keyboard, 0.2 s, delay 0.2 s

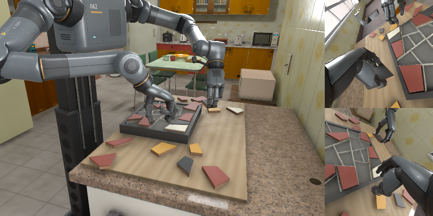R -4 319 721, 1 100 0, 93 0 37, 42, tips 17 17 124, 26 76 125, 6 75 125, -13 40 66. L 204 318 898, 0 100 4, 6 -4 100, 47, tips 17 -14 124, 26 -79 125, 6 -75 125, -14 -43 56. Base. Camera 414, 1 36 93, 100 -2 0

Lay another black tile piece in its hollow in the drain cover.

R> a15 s4 q11 x2 L> a14 w9 i1 e14 x15
